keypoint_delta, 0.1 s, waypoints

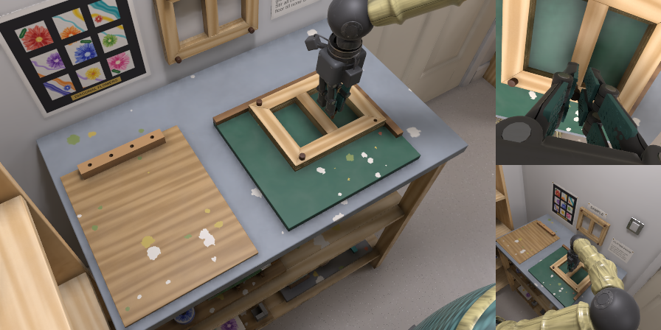R 179 775 673, -2 100 0, 86 2 51, 12. Base. Camera 890, 0 84 55, 100 0 0

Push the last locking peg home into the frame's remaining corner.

R584503516513501507493500495 B500500500
